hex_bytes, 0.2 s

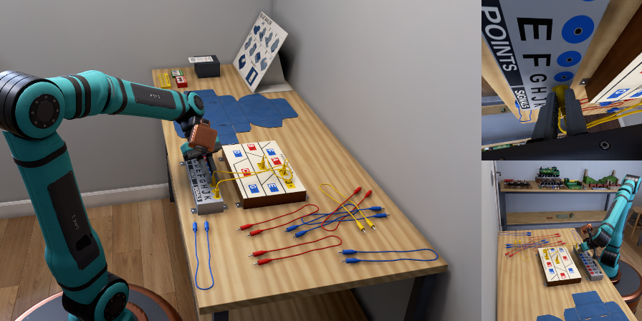R -79 743 1155, 35 75 -56, 85 0 52, 11. Camera 1604, 0 51 86, 100 -1 0

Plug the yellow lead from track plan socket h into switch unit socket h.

7BD8057A97F87FA804CFB
